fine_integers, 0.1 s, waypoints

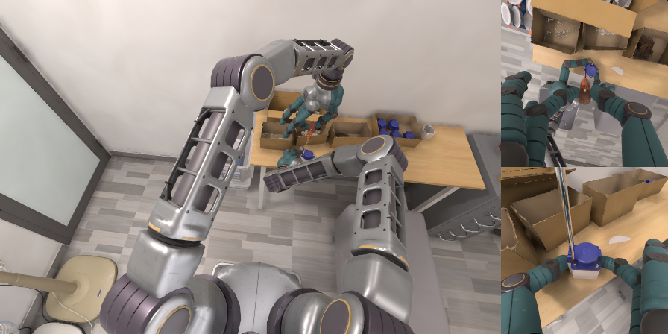R 803 -197 35, 72 -48 -50, -54 -84 3, 56, tips 0 -45 223, 37 138 227, 0 40 224, -37 125 232. L 807 -172 295, 1 3 -100, 27 -96 -2, 19, tips 0 26 231, 37 -125 233, 0 -21 233, -37 -124 232. Camera 46 6 1167, 51 6 -86, 12 -99 0
80342,-19733,3503,23870,-6772,13719,5642,0,-4489,22301,3685,13751,22719,0,3983,22424,-3685,12471,23152,80654,-17212,29506,-30860,-4217,-244,1875,0,2584,23086,3685,-12451,23260,0,-2121,23307,-3685,-12405,23205

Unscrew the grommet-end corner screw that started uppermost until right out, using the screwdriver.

80345,-19748,3505,23870,-6878,13733,4206,0,-2966,21840,3685,14184,22375,0,1786,21633,-3685,12438,23166,80607,-17362,29416,-30137,8463,-408,465,0,801,22417,3685,-12445,23265,0,552,22215,-3685,-12398,23206
